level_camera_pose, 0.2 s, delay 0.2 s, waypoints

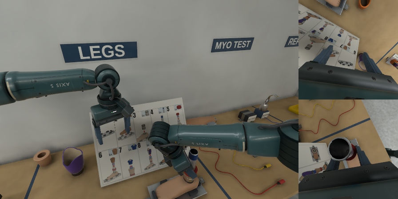R 146 455 328, 54 84 8, 17 -1 -99, 47. L -120 335 370, -1 100 0, -82 -1 -57, 88. Base. Camera 574, 0 47 88, 100 0 0
R536614332554584508517499401047 L470584343499600500418499443088 B500500500

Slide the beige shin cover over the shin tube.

R537614332553583485474499404037
